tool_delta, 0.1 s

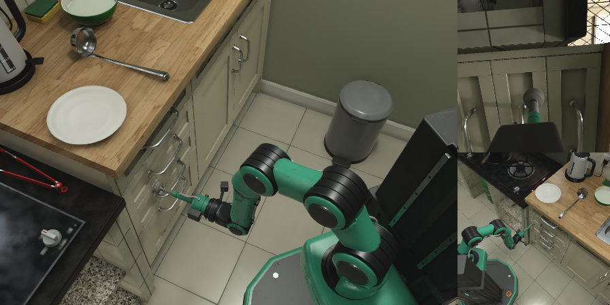R -196 1027 606, -91 0 40, 0 -100 -1, 40. Camera 1715, 2 81 58, 100 -2 0

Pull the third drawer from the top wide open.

R501446499500499500500
